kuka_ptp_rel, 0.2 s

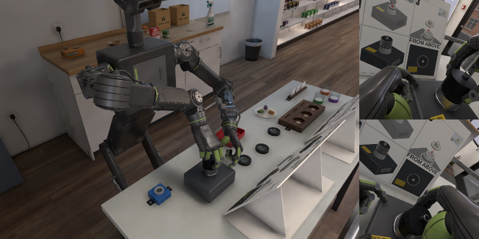R joints 109 17 -117 114 -117 78 -63, 457 -42 128, -1 0 -100, 97 -24 0, 46, tips 15 15 124, 24 76 125, 7 76 125, -10 42 56, -22 42 51. L joints 25 41 -47 114 43 -33 73, 456 27 75, 0 -85 -53, -100 1 -1, 40, tips 14 -11 119, 15 -88 122, 6 -43 74, -10 -40 66, -21 -39 60. Torso joints 449. Base. Camera 870 -567 734, -61 57 -55, 70 72 -3

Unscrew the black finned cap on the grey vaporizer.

R: PTP_REL {A1 1.35, A2 7.56, A3 -3.02, A4 2.88, A5 -5.44, A6 -17.64, A7 -21.86}
R: GRIP(31.0)
R: SET_thumb({thumb_x 0.4, thumb_y 1.5, thumb_z -0.5})
R: SET_ring({ring_x 0.4, ring_y 1.1, ring_z -1.2})
L: PTP_REL {A1 -0.13, A2 0.01, A3 -0.09, A4 -0.19, A5 -0.01, A6 0.30, A7 -0.14}
L: GRIP(40.3)
SET_torso({t1 1.7})
